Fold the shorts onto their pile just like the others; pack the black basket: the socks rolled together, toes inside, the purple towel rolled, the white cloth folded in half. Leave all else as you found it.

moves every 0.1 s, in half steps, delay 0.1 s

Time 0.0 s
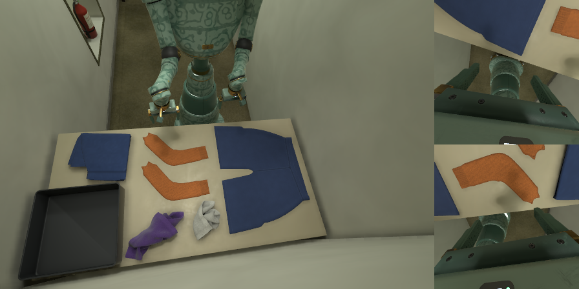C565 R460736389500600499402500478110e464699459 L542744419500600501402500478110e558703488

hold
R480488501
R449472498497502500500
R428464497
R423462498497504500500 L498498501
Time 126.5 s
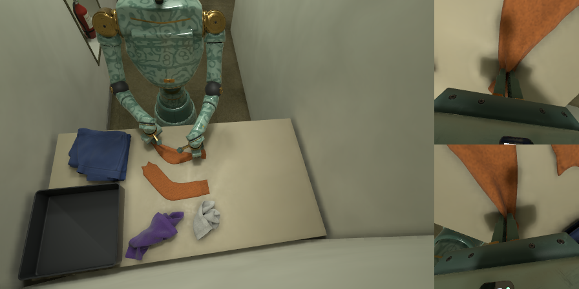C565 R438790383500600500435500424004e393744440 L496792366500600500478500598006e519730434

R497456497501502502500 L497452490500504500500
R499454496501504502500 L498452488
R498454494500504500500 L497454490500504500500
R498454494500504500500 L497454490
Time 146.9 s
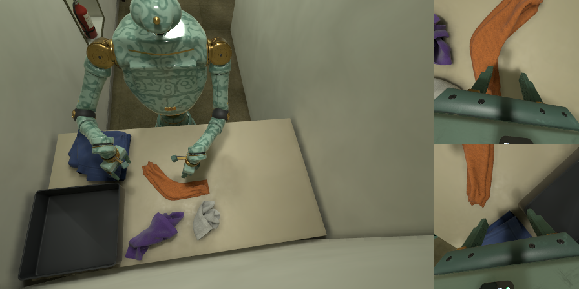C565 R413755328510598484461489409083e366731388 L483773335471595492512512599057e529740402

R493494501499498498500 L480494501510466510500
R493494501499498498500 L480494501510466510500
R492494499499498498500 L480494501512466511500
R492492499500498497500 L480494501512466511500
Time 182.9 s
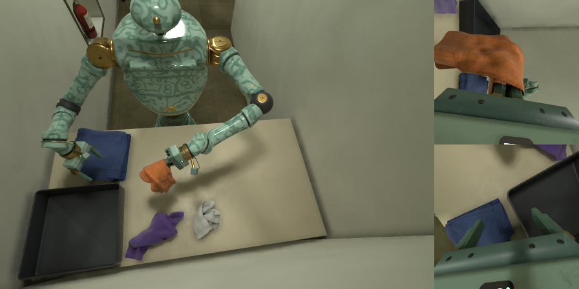C565 R389738325530594484484488402101e351723393 L457711314415528456463408515006e562675376

L501498502461512481500e497490500
L501498502461512481500
L498498501458514478500e495492497
L498500501459514479500e496488498
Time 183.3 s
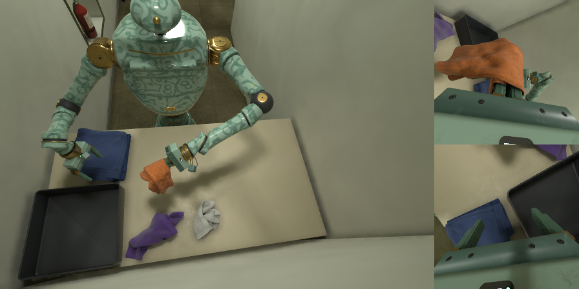C565 R389738325530594484484488402101e351723393 L457711314415528456454421540006e562674376

L500500500459514479500
L501500502461512481500
L501498502461512481500e502496499
L500498503461514481500e506530508
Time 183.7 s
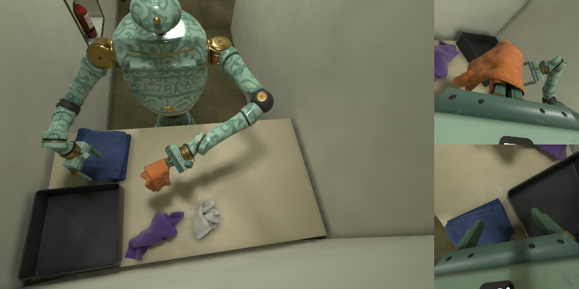C565 R389738325530594484484488402101e351723393 L457711314414527456448448568006e561672376

L500498500459512479500e511540504
L502500499461512481500
L501498502461512481500
L500498503461512481500
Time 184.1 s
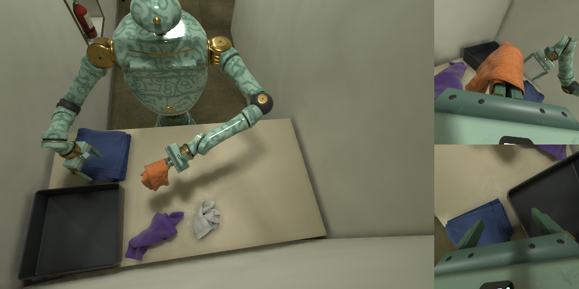C565 R389738325530594484484488402101e351723393 L457711314414528456450474582006e562676376

L500498500462512479500
L500500500459512479500
L500498500461512481500
L501500502462512482500
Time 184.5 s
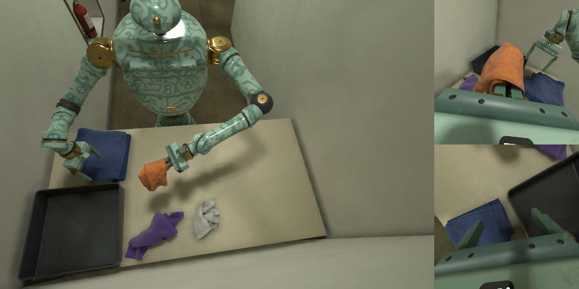C565 R389738325530594484484488402101e351723393 L457711314415528456456507590006e562676376

L501498502461512481500
L500500503462512479500
L498498501462512479500
L498498501461512481500
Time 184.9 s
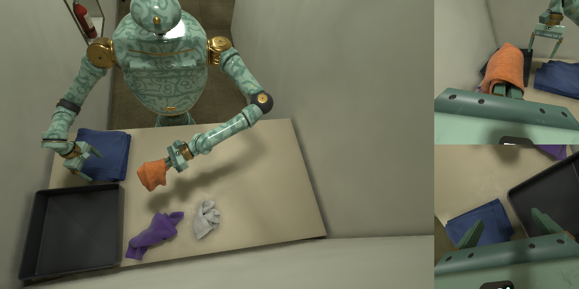C565 R389738325530594484484488402101e351723393 L457711314415528456468539587006e562675376

L500500500461512481500
L501500502461512481500
L501498502461512481500
L501498502461514481500
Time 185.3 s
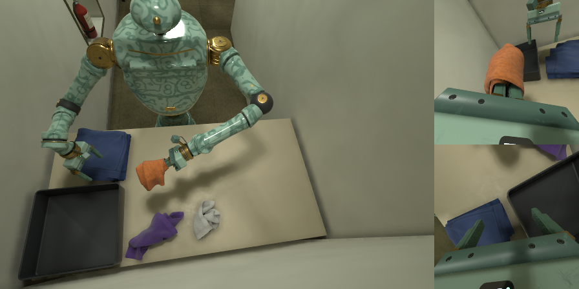C565 R389738325530594484484488402101e351723393 L457711314415528456484566573006e562675376

L500498500463512481500
L500500500477506488500
hold
hold
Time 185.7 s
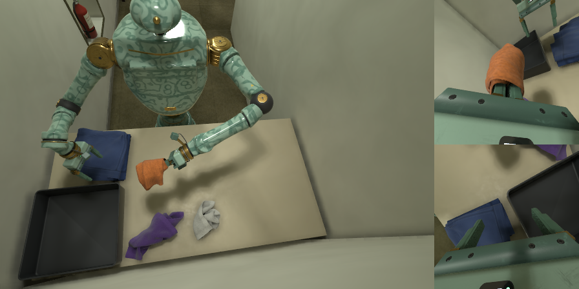C565 R389738325530594484484488402101e351723393 L457711314415528456496581558006e562675376

hold
hold
hold
hold
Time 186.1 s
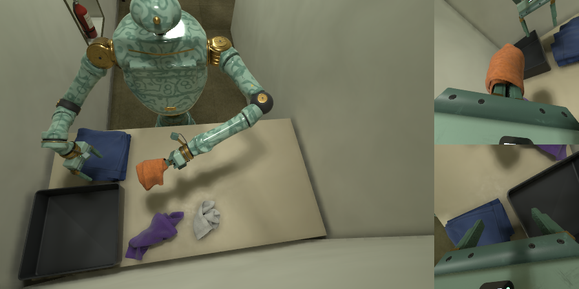C565 R389738325530594484484488402101e351723393 L457711314415528456496581558006e562675376

hold
hold
hold
hold
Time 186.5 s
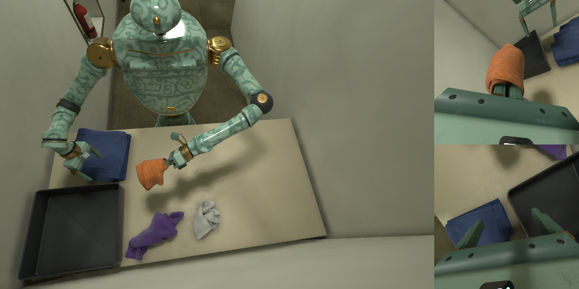C565 R389738325530594484484488402101e351723393 L457711314415528456496581558006e562675376

hold
hold
hold
hold
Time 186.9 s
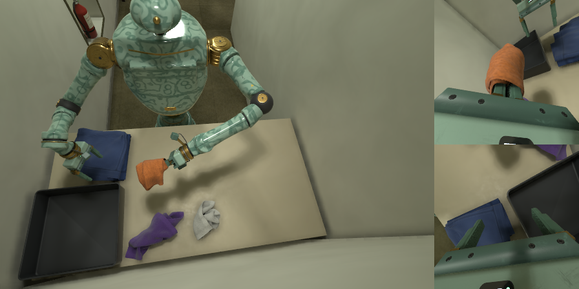C565 R389738325530594484484488402101e351723393 L457711314415528456496581558006e562675376

hold
hold
hold
hold
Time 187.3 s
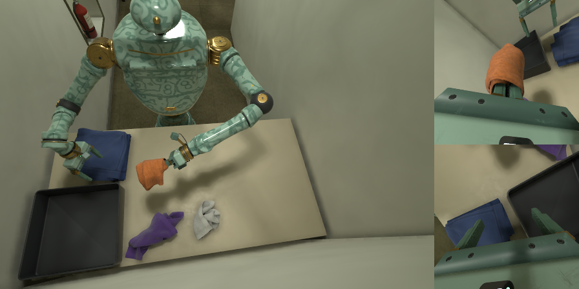C565 R389738325530594484484488402101e351723393 L457711314415528456496581558006e562675376

hold
hold
hold
hold
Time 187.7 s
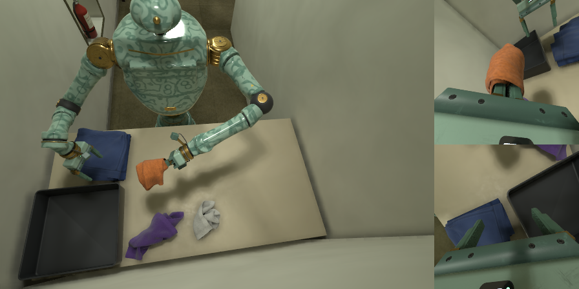C565 R389738325530594484484488402101e351723393 L457711314415528456496581558006e562675376

hold
hold
hold
hold
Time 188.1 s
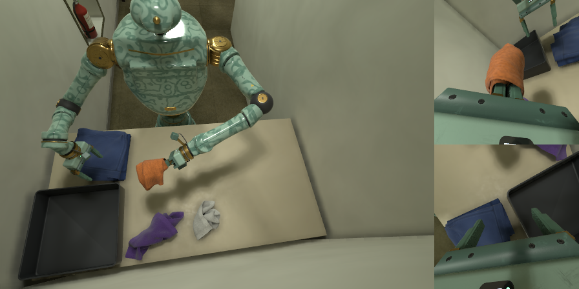C565 R389738325530594484484488402101e351723393 L457711314415528456496581558006e562675376

hold
hold
hold
hold
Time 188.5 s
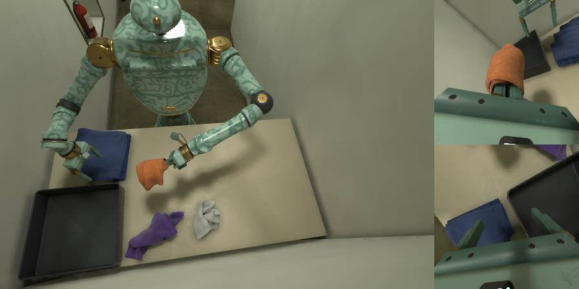C565 R389738325530594484484488402101e351723393 L457711314415528456496581558006e562675376

hold
hold
R507474499487498497500
R516450497473494496503
